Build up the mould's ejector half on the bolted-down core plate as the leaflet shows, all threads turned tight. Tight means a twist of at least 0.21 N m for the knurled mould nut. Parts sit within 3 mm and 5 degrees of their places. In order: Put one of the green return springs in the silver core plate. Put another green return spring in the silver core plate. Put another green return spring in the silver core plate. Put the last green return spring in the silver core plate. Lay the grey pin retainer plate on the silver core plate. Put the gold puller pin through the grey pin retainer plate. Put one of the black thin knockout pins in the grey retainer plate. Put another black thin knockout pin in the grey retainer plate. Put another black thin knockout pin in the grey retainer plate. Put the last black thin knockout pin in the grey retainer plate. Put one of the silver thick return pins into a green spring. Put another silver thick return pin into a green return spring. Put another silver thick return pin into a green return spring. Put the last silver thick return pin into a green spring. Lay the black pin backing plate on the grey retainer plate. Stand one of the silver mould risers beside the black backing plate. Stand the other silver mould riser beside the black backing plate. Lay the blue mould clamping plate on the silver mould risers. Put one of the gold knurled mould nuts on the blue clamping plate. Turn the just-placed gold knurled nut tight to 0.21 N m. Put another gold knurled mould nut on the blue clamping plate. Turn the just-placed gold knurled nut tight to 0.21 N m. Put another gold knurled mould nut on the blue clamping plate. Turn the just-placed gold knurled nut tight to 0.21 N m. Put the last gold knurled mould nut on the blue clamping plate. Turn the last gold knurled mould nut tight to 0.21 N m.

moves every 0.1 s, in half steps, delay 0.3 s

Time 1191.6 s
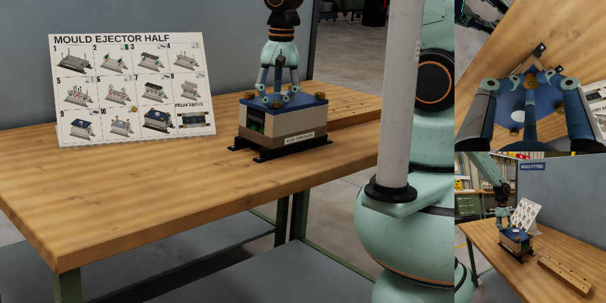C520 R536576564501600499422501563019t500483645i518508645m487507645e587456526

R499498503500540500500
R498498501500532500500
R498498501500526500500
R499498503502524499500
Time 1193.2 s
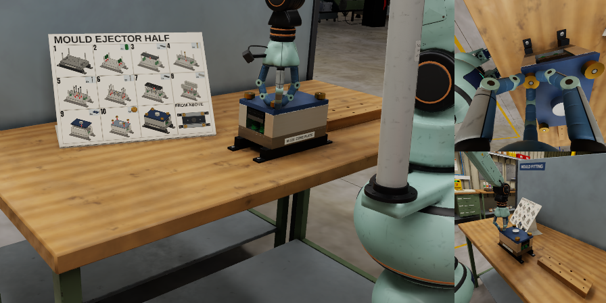C520 R537576563501600498509501600019t500482646i520507645m488508644e588455526

R498498504500526500500t501524486i465489478
R498498504501526502500t502524486m522481481
R498498504501524502500t502524486
R498498504500526500500t502523486i464490477
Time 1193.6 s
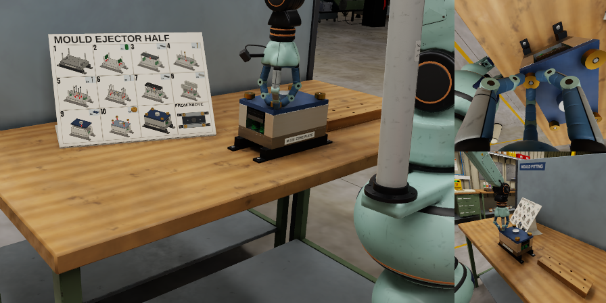C520 R537576563501600499527501596019t500482646i520506645m488508644e588455525

R498498504500526500500t502523487i464491478m521481482
R498498504500526500500t502523486
R498498504502526499500t502523486i463492477m520480482
R498498505502526499500t502523486i463493477
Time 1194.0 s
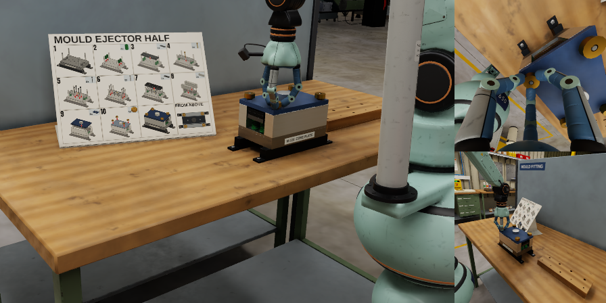C520 R537576563501600498544501590019t500482645i521505645m489508644e588455525

R498498505500526500500t502523486i462494477
R497498506500528500500t502523487
R497500506500528500500t502524486i461494476m520479481
R498500505501528502500t502524486i460494475
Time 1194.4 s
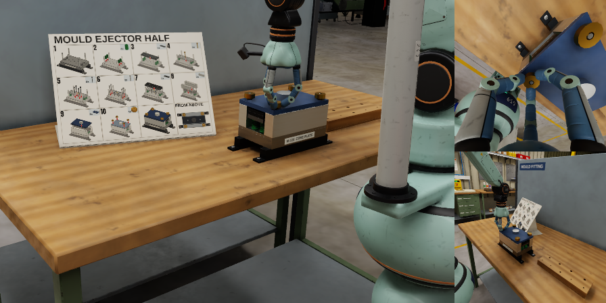C520 R537575562501600499559500580019t500482645i522505646m489508644e588455525

R501498506500526500500t502524485i460495475m521477480
R504498502500526500500t503525485i463496477m524475478
R503500501500526500500t503525485i463498477m525474477
R504500500500526500500t503525485i463499477
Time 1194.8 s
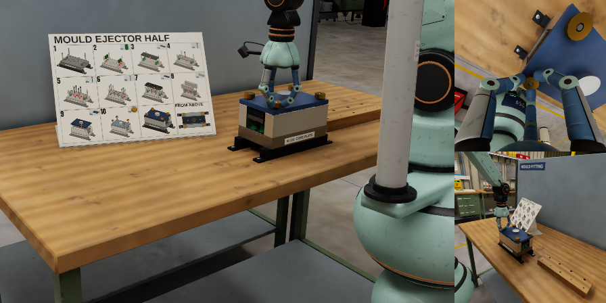C520 R536575563500600499574501568019t500482645i518503645m486510645e588455525

R505498502500520500500t503524486m524471477
R505498502502512499500t503524485i462501477m523470476
Rt503524485i461503477m522469476
R505500502500502500500t503524485i461504477m522468476
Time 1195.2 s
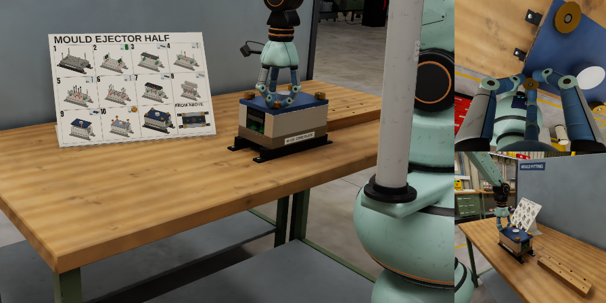C520 R536575563500600498584500554019t500483645i518502644m487512645e588455525

Rt503524486m521467476
Rt503524485i460505476m522467475
Rt501513494i477501490m516483489
Rt500501500i499500500m501500500
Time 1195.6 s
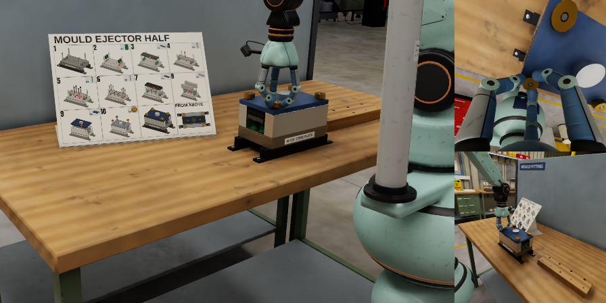C520 R536575563501600499586500552019t500483645i518502644m487512645e588455525

Rt500498500i502501500m498501500
Rt500496500i503503500m496502500
R503500501t500490499i508509500m488504500
Rt500488500i510511501m487504501
Ri506512501m490502501
Rt500496501i502508501
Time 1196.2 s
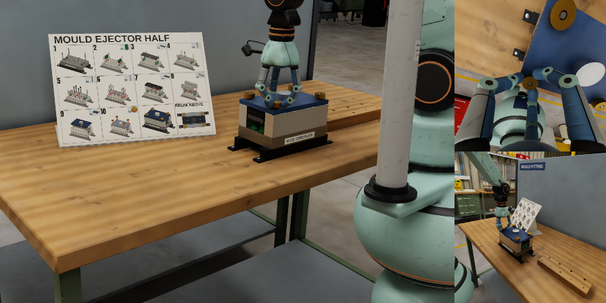C520 R536575563501600499586500551025t500479646i522501645m486513645e588455525

R500490500i499504501m498500501
R500468500
R502448499
R503430498i499501500m499500500
